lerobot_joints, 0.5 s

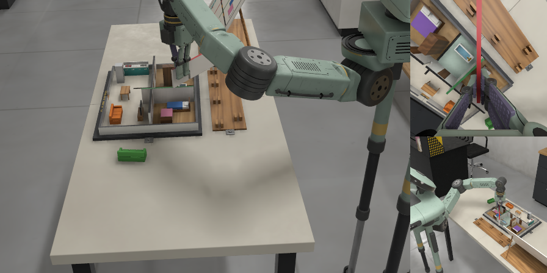R joints -31 107 73 93 71 106 68, 701 -150 128, -2 0 -100, -72 70 2, 5. Torso joints 557. Camera 661 1231 838, -1 -83 -56, -100 4 -3
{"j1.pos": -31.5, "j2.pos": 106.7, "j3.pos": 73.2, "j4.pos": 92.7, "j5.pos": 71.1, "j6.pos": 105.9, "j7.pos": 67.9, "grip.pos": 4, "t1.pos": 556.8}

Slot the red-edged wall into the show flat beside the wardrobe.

{"j1.pos": -8.8, "j2.pos": 107.0, "j3.pos": 81.2, "j4.pos": 60.4, "j5.pos": 79.0, "j6.pos": 106.0, "j7.pos": 120.2, "grip.pos": 0, "t1.pos": 557.1}
